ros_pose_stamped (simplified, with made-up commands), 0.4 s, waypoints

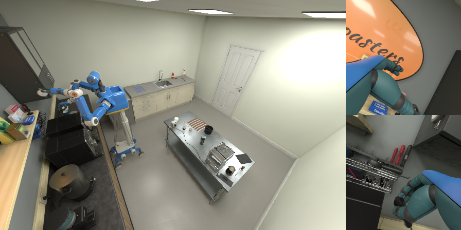R 580 -118 1399, 54 25 -81, 83 -29 47, 18, tips 15 29 124, 21 62 125, 4 62 125. L 455 307 1857, 42 -90 -14, -87 -36 -32, 96, tips 15 12 123, 21 -106 124, 4 -106 125. Base. Camera 160 1696 2400, -49 -60 -63, -81 59 6
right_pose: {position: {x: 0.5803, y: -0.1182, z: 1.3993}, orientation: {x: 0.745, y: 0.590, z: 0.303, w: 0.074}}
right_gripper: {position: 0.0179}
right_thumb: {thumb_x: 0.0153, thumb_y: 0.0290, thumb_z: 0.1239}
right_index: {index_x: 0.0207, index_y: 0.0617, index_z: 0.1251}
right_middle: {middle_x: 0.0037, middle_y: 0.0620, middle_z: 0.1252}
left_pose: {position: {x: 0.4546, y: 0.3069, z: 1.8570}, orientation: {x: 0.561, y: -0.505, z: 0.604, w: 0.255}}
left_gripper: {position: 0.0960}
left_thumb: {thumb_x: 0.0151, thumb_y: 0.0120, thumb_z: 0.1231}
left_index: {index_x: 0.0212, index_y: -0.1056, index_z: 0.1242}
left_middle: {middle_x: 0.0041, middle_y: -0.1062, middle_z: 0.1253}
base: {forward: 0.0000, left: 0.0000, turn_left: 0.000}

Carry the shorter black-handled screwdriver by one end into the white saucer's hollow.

right_pose: {position: {x: 0.5549, y: -0.1840, z: 1.2739}, orientation: {x: 0.641, y: 0.736, z: 0.181, w: 0.120}}
right_gripper: {position: 0.0030}
right_thumb: {thumb_x: 0.0165, thumb_y: 0.0449, thumb_z: 0.1189}
right_index: {index_x: 0.0201, index_y: 0.0521, index_z: 0.1215}
right_middle: {middle_x: 0.0041, middle_y: 0.0568, middle_z: 0.1229}
left_pose: {position: {x: 0.4545, y: 0.3067, z: 1.8573}, orientation: {x: 0.562, y: -0.505, z: 0.604, w: 0.255}}
base: {forward: -0.0002, left: -0.0001, turn_left: 0.000}
